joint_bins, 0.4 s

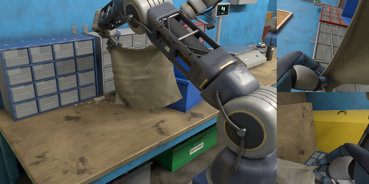R joints -19 3 -25 117 61 47 -149, 655 -69 1226, 60 -3 -80, -1 100 -5, 0, tips 13 40 105, 23 41 105, 4 40 106, -11 38 102. L joints 4 53 20 57 51 31 -109, 948 -39 1167, 55 -13 -82, -32 88 -35, 0, tips 13 -35 105, 17 -43 106, 3 -37 105, -11 -38 103. Torso joints 621. Camera 27 586 1393, 71 -60 -38, -65 -76 0

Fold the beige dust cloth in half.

127 117 130 147 137 113 105 0 128 128 128 128 128 128 128 128 128 128 128 128 102 114 91 115 90 144 159 0 128 128 128 128 128 128 128 128 128 128 128 128 128
